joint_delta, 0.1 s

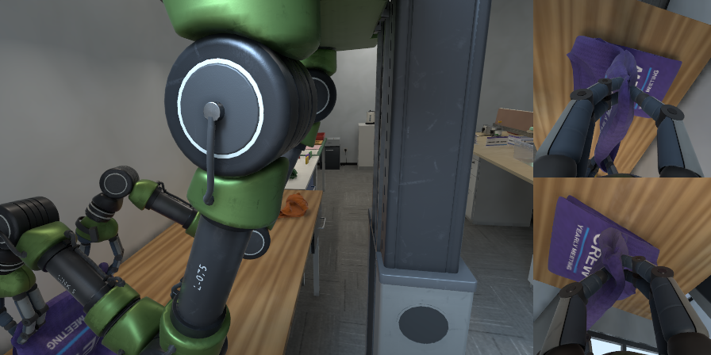R joints -21 19 107 9 -87 169, 569 -20 1010, 0 0 -100, -83 -56 0, 3, tips 0 -16 145, 12 4 147, -12 4 147. L joints -6 15 114 -9 -90 -169, 574 183 1011, 0 0 -100, 99 14 0, 3, tips 0 15 146, 12 -5 147, -12 -5 147. Torso joints 659. Base. Camera -11 508 1411, 26 -93 -27, -97 -25 -6

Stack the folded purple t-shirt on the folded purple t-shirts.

R503508453493541497497t500525488i500481490m500481490 L503504456501546505497t500474487i500520490m500519490 B500500500
